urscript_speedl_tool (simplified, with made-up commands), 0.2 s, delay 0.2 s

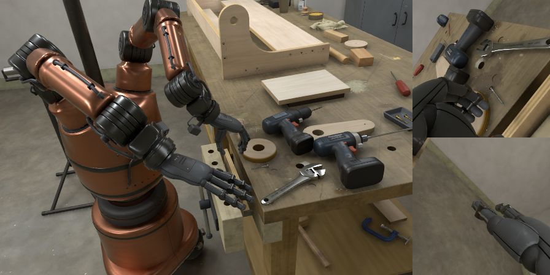R -42 437 456, 17 98 -7, 91 -18 -36, 41, tips 58 74 73, 28 122 78, 5 132 82, -19 125 78. L 17 510 718, -2 100 1, -99 -2 -11, 36, tips 12 -15 104, 18 -63 105, 3 -64 105, -10 -65 102. Camera 1519, -6 54 84, 99 10 0

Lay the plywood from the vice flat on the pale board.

right: speedl(in_tool([0.000, 0.000, 0.000, 0.00, 0.00, 0.00]), a=5)
right: rq_move(127)
right: set_thumb([0.000, 0.000, 0.000])
right: set_index([0.000, 0.000, 0.000])
right: set_middle([0.000, 0.000, 0.000])
right: set_ring([0.000, 0.000, 0.000])
left: speedl(in_tool([0.001, -0.002, 0.002, -0.02, -0.01, 0.01]), a=5)
left: rq_move(142)
left: set_thumb([0.000, 0.000, 0.000])
left: set_index([0.000, 0.000, 0.000])
left: set_middle([0.000, 0.000, 0.000])
left: set_ring([0.000, 0.000, 0.000])
